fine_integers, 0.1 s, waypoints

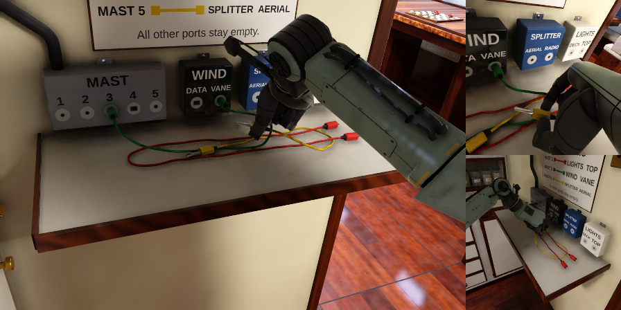R 656 -24 50, 31 14 -94, 38 -93 -1, 2, tips 21 40 128, 25 68 131, 8 54 75, -14 51 67. Camera 160 463 415, 65 -55 -52, -62 -79 6
65587,-2352,4989,-29674,-5753,-5185,183,2058,4024,12828,2525,6822,13101,822,5412,7540,-1383,5134,6723

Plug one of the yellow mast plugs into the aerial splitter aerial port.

66320,-5609,4970,-30879,-222,-5305,0,2458,5762,11986,2819,5080,12066,823,5422,7542,-1379,5038,6836
